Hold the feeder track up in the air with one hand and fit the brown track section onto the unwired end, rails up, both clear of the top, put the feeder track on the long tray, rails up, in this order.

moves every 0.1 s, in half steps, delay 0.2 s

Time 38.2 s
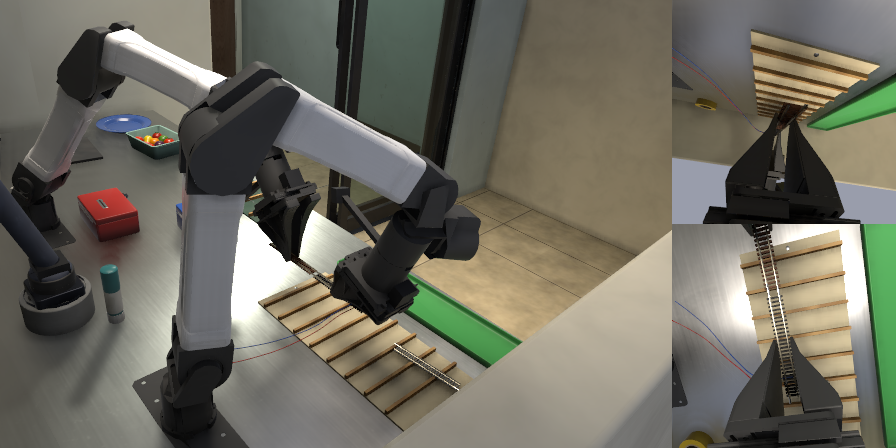C529 R507623419473594521568503573015 L492620440544573448572506569015

hold
hold
hold
hold
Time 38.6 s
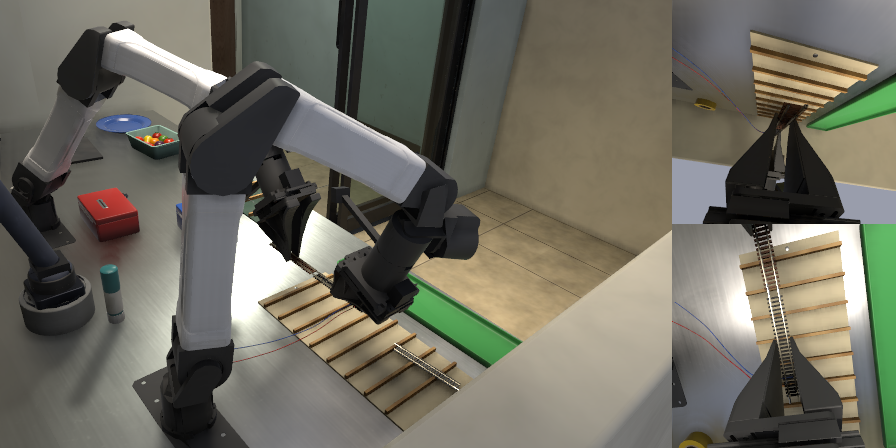C529 R507623419473594521568503573015 L491620440544573448572506569015

hold
hold
hold
hold
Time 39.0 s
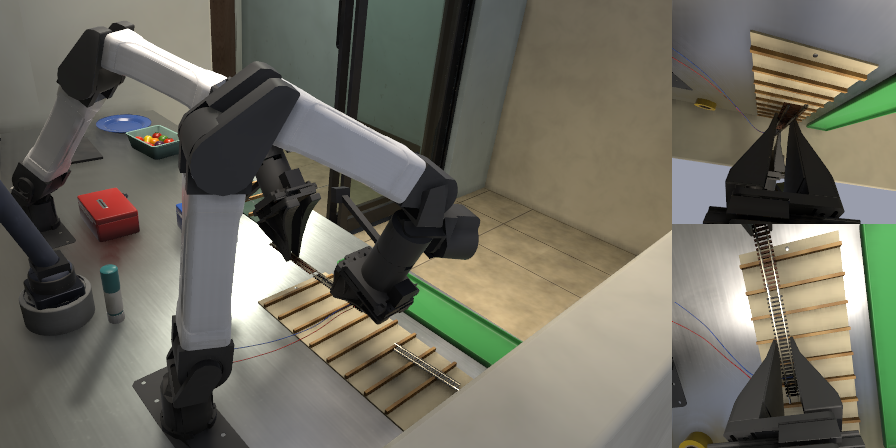C529 R507623419473594521568503573015 L491620440544573448572506569015

hold
hold
hold
hold
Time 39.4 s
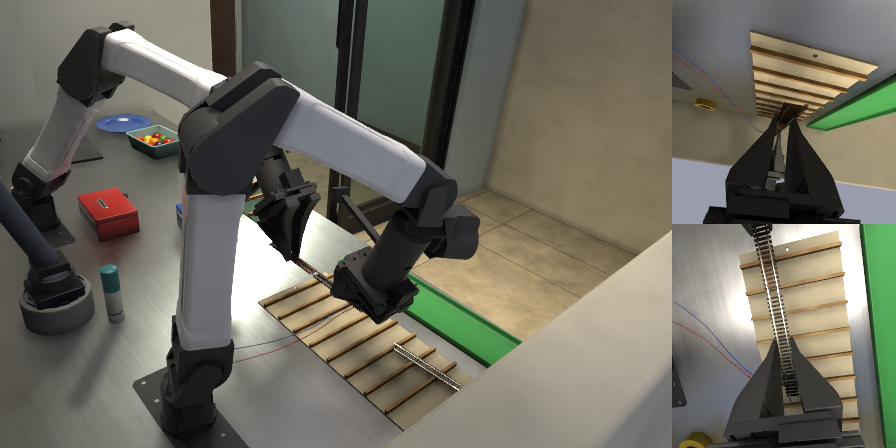C529 R507623419473594521568503573015 L491620440544573448572506569015

hold
hold
hold
hold
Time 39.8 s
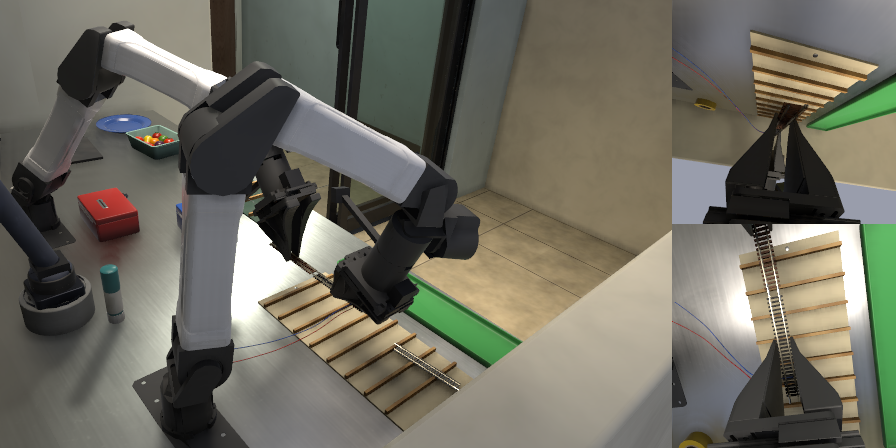C529 R507623419473594521568503573015 L491620440544573448572506569015

hold
hold
hold
hold
